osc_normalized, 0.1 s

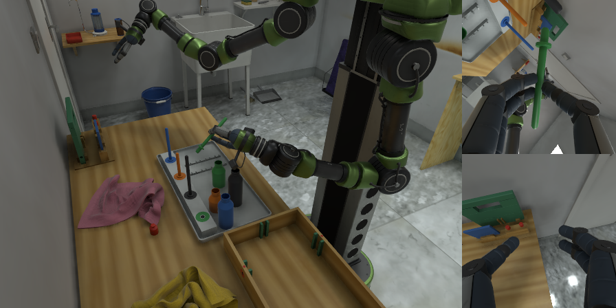R 632 -695 311, 69 -12 -71, -17 -99 0, 56, tips 0 -37 145, 12 36 147, -12 36 147. L 463 -50 245, 40 -90 -17, 61 13 78, 4, tips 0 11 144, 12 -10 146, -12 -10 147. Base. Camera 790 755 786, -35 -74 -58, -90 43 0

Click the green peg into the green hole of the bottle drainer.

[0.000, 0.000, 0.000, 0.000, 0.000, 0.000, 0.10, 0.000, 0.000, 0.000, 0.000, 0.000, 0.000, 0.000, 0.000, 0.000, 0.068, 0.092, -0.040, 0.051, 0.058, -0.096, 1.00, 0.000, -0.008, -0.009, 0.000, 0.000, 0.000, 0.000, 0.007, -0.006, 0.000, 0.000, 0.000]
